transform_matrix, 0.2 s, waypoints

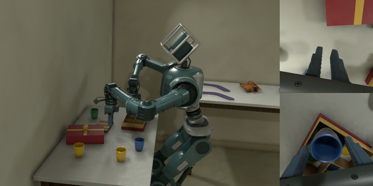R 344 -151 70, 0 -1 -100, -80 -61 1, 71. L 457 230 137, 0 0 -100, -14 -99 0, 17. Base. Camera 299 1765 829, 0 -95 -31, -100 -1 5
right matrix: 0.606 -0.795 0.000 0.344 -0.795 -0.606 -0.014 -0.151 0.012 0.009 -1.000 0.070; gripper: 0.071
left matrix: 0.990 -0.139 -0.001 0.457 -0.139 -0.990 0.000 0.230 -0.001 0.000 -1.000 0.137; gripper: 0.017
base: 0.000 0.000 0.000

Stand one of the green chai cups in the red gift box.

right matrix: 0.607 -0.795 0.001 0.338 -0.795 -0.607 -0.013 -0.166 0.010 0.007 -1.000 0.095
left matrix: 0.990 -0.139 -0.001 0.457 -0.139 -0.990 0.000 0.231 -0.001 0.000 -1.000 0.137
